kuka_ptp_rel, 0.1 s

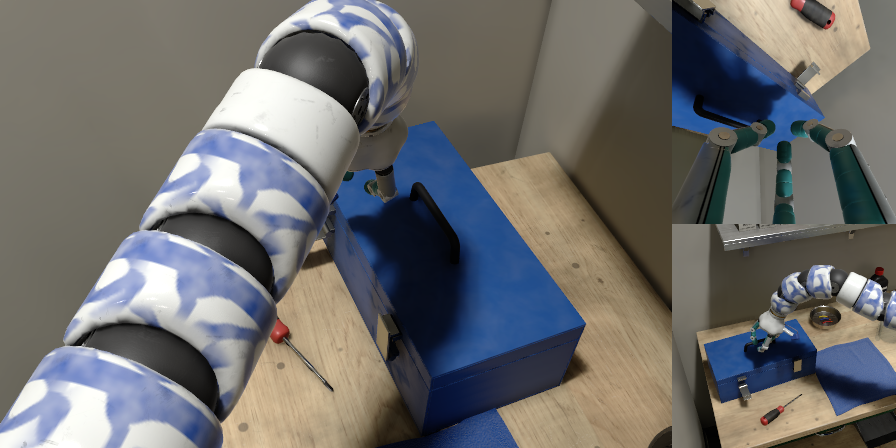R joints 10 19 -36 8 -23 -28 -57, 689 393 250, 13 38 -92, -29 90 33, 21, tips 0 -20 147, 15 9 147, -15 9 147. Torso joints 827. Camera 475 -207 841, 20 65 -73, 96 -29 0

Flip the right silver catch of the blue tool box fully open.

PTP_REL {A1 -0.67, A2 -0.33, A3 0.19, A4 0.44, A5 -0.70, A6 -0.25, A7 -0.81}
GRIP(12.4)
SET_thumb({thumb_x 0.0, thumb_y 2.7, thumb_z 3.0})
SET_index({index_x 7.8, index_y 4.3, index_z 5.1})
SET_middle({middle_x -7.8, middle_y 4.3, middle_z 5.1})
